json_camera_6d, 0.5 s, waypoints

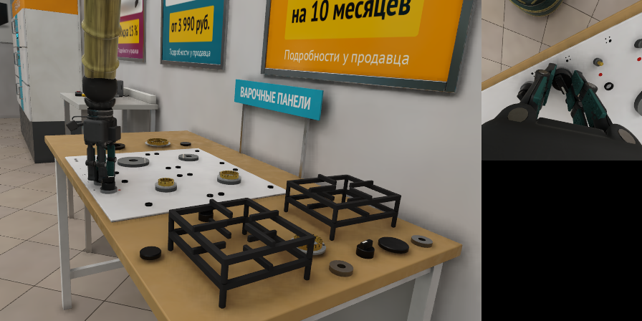R -376 32 1023, -7 96 25, 15 -24 96, 30. Base. Camera 344, 7 -97 -24
{"arm": {"position": [-0.376, 0.032, 1.023], "rotation": [-0.986, -0.107, 0.128, 0.150, -0.240, 0.959], "gripper": 0.030}, "base": [0.000, 0.000, 0.000]}

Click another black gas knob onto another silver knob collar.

{"arm": {"position": [-0.376, 0.031, 1.022], "rotation": [-0.986, -0.103, 0.128, 0.149, -0.232, 0.961], "gripper": 0.042}, "base": [0.000, 0.000, 0.000]}
